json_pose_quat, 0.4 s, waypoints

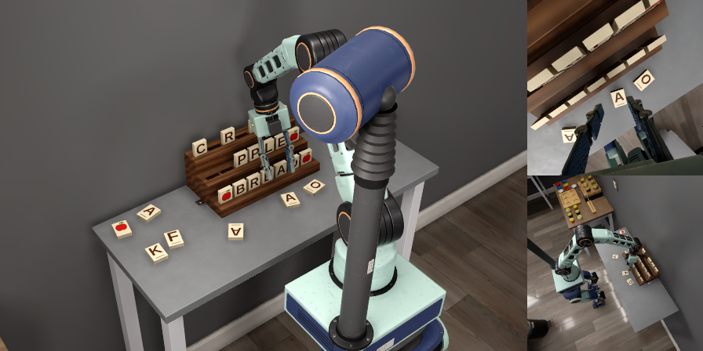R 489 -123 103, -22 -7 -97, -28 -95 14, 53. Base. Camera -667 789 1245, 63 -47 -62, -59 -80 0
{"arm": {"position": [0.489, -0.123, 0.103], "rotation": [0.053, 0.982, -0.150, -0.106], "gripper": 0.053}, "base": [0.000, 0.000, 0.000]}

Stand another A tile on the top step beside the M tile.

{"arm": {"position": [0.469, -0.141, 0.056], "rotation": [-0.041, 0.956, -0.142, -0.255]}}
